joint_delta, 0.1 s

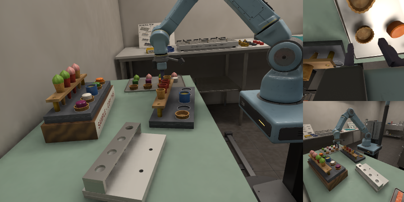R joints 35 37 25 107 -34 48 -11, 531 -147 910, 0 1 -100, 0 -100 -1, 54. Torso joints 508. Base. Camera 529 814 1186, 6 -93 -37, -100 -4 -8

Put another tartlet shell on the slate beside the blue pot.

R499505498496499499500500
